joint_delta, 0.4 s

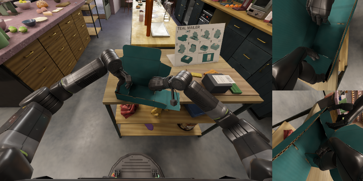R joints 41 37 -44 107 52 -63 -41, 509 -119 900, 48 -11 -87, 19 98 -1, 0, tips 16 39 123, 21 51 126, 4 50 123, -12 47 120, -27 49 109. L joints 66 26 -63 96 57 -90 10, 487 82 933, -11 32 -94, -66 68 31, 53, tips 16 -18 125, 23 -85 126, 6 -88 125, -10 -40 63, -21 -39 57. Torso joints 313. Base. Head 0 49. Camera 82 -1 1400, 64 0 -77, 0 -100 0

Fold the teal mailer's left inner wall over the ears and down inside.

R505499500490513495495500t501534482i498474486m500494496r500498499l499501500 L505515506463573549280527t499519499i501492499m500490501r500500502l500500502 B500500500 E501500
